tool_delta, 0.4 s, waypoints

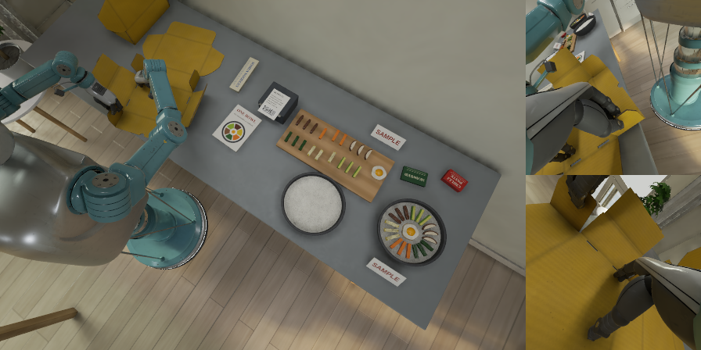R -515 1050 674, 4 100 9, -92 0 40, 96, tips 15 -12 123, 21 106 124, 4 107 125. L -645 999 549, -21 98 -8, -93 -17 31, 0, tips 16 -40 124, 24 -51 125, 5 -53 125. Base. Camera 1066, -4 96 26, 100 5 0

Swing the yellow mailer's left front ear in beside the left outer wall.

R502497508504501500500t500500500i500500500m500498501 L489500496500500500500t502474488i495517491m500509495 B500500500
